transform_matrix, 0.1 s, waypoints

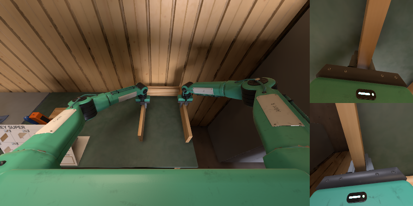R 687 -238 863, -1 0 -100, 1 100 0, 22. L 688 93 858, 0 0 -100, -2 -100 0, 22. Base. Head 0 50. Camera 137 -1 1572, 64 0 -77, 0 -100 0
right matrix: -1.000 0.015 -0.014 0.687 0.015 1.000 -0.003 -0.238 0.014 -0.003 -1.000 0.863; gripper: 0.022
left matrix: 1.000 -0.020 -0.003 0.688 -0.020 -1.000 -0.004 0.093 -0.003 0.004 -1.000 0.858; gripper: 0.022
base: 0.000 0.000 0.000
head: -0.001 0.873

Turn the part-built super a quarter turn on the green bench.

right matrix: -1.000 0.026 0.000 0.688 0.026 1.000 -0.002 -0.242 0.000 -0.002 -1.000 0.858; gripper: 0.000
left matrix: 0.999 -0.032 -0.008 0.687 -0.032 -0.999 0.009 0.098 -0.008 -0.009 -1.000 0.851; gripper: 0.000
